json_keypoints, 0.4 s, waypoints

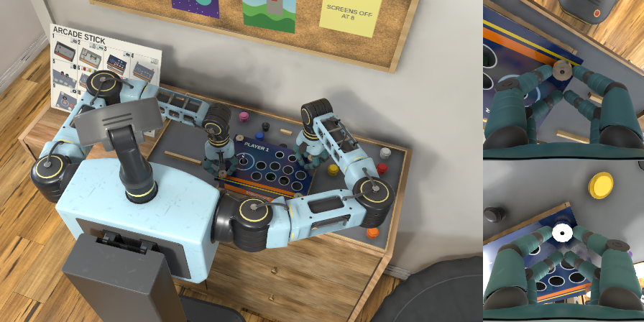R 463 -315 88, 0 0 -100, -47 -88 0, 23, tips 19 -21 131, 19 19 131, -19 8 127, -19 -8 127. L 371 -64 89, 0 0 -100, -38 92 0, 23, tips 18 18 131, 19 -21 131, -19 -8 127, -19 8 127. Base. Camera -392 -354 1227, 57 17 -81, 26 -96 -1
{"right": {"points": [462.2, -315.1, 208.2, 473.0, -295.8, 88.3, 452.6, -333.9, 88.2], "thumb": [18.6, -20.7, 131.2], "index": [18.6, 18.7, 131.1], "middle": [-18.6, 8.2, 127.3], "ring": [-18.6, -8.0, 127.3]}, "left": {"points": [371.2, -63.6, 208.8, 363.1, -43.8, 88.8, 379.5, -83.6, 88.9], "thumb": [18.4, 18.2, 130.5], "index": [18.6, -21.1, 131.1], "middle": [-18.6, -8.1, 127.4], "ring": [-18.6, 8.0, 127.4]}, "base": [0.0, 0.0, 0.000]}

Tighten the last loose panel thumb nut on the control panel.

{"right": {"points": [462.9, -334.0, 208.3, 450.7, -314.4, 88.3, 476.7, -353.4, 88.4], "thumb": [18.6, -21.4, 130.7], "index": [18.6, 21.8, 131.1], "middle": [-18.6, 19.6, 130.5], "ring": [-18.6, -19.4, 130.5]}, "left": {"points": [355.5, -51.9, 208.7, 332.5, -49.3, 88.6, 379.3, -54.1, 88.7], "thumb": [18.4, 21.0, 130.5], "index": [18.6, -21.7, 131.0], "middle": [-18.6, -18.1, 129.9], "ring": [-18.6, 18.0, 129.9]}, "base": [0.0, -0.1, 0.000]}
